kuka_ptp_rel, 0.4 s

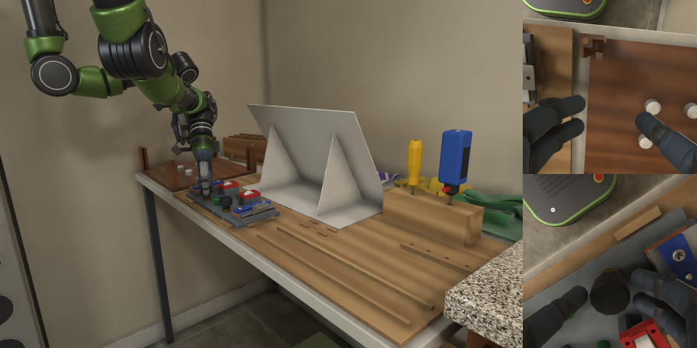R joints -44 19 55 -13 -112 -20, 387 48 59, -1 0 -100, 45 89 0, 38, tips 0 -28 145, 12 27 147, -12 27 147. L joints -1 -6 103 -40 -97 -94, 426 283 166, 0 0 -100, 0 100 0, 44, tips 0 31 146, 12 -30 146, -12 -30 147. Torso joints 837. Base. Camera -18 -831 366, 54 80 -28, 82 -57 -5

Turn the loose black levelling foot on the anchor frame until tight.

R: PTP_REL {A1 -4.53, A2 -6.98, A3 9.69, A4 -17.45, A5 15.07, A6 -34.44}
R: GRIP(38.4)
L: PTP_REL {A1 -0.02, A2 0.05, A3 -0.07, A4 -0.01, A5 -0.01, A6 0.01}
L: GRIP(44.2)
